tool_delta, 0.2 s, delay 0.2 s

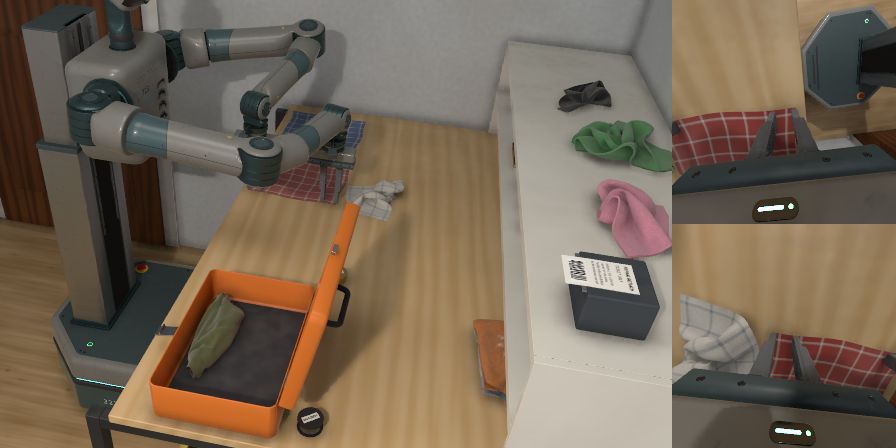R 48 1052 1645, 0 100 0, -98 0 19, 29. L -174 1051 1695, 0 100 1, -98 0 18, 28. Base. Camera 1068, 4 57 82, 100 -6 0

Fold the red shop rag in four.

R500499501 L500500501 B500500500
